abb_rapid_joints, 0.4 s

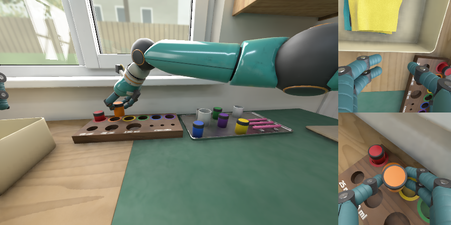R joints 75 22 -54 71 52 -53 108, 643 84 97, 53 48 -70, 67 -74 0, 32, tips 0 -25 145, 12 24 147, -12 24 147. L joints 103 81 -91 116 -85 72 56, 446 264 163, 18 -1 -98, 98 0 18, 42, tips 0 30 145, 12 -29 147, -12 -29 147. Torso joints 481. Base. Head -12 22. Camera 199 -19 234, 91 -19 -37, -21 -98 0
T_ROB_R: MoveAbsJ [75.1,22.0,-54.1,70.5,52.0,-53.0,108.1], vmax, fine, tool0;
T_ROB_R: g_MoveTo 32.0;
T_ROB_R: Set_thumb [0.0,-25.3,145.3];
T_ROB_R: Set_index [11.5,23.8,146.9];
T_ROB_R: Set_middle [-11.5,23.6,146.8];
T_ROB_L: MoveAbsJ [103.1,80.7,-91.2,116.3,-85.1,71.9,56.5], vmax, fine, tool0;
T_ROB_L: g_MoveTo 42.0;
T_ROB_L: Set_thumb [0.0,30.2,145.3];
T_ROB_L: Set_index [11.5,-29.1,146.6];
T_ROB_L: Set_middle [-11.5,-28.7,146.8];
Set_torso [481.2];
Set_base [0.0,0.0,0.0];
Set_head [-12.0,22.0];

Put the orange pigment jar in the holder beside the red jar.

T_ROB_R: MoveAbsJ [77.4,16.5,-54.2,60.0,53.7,-49.5,103.0], vmax, fine, tool0;
T_ROB_R: g_MoveTo 17.5;
T_ROB_R: Set_thumb [0.0,-17.0,143.2];
T_ROB_R: Set_index [11.5,15.9,145.0];
T_ROB_R: Set_middle [-11.5,17.2,145.3];
T_ROB_L: g_MoveTo 41.8;
T_ROB_L: Set_thumb [0.0,30.1,145.3];
T_ROB_L: Set_index [11.5,-29.6,146.7];
T_ROB_L: Set_middle [-11.5,-28.6,146.9];
Set_base [0.0,0.3,0.0];
Set_head [-12.0,22.1];
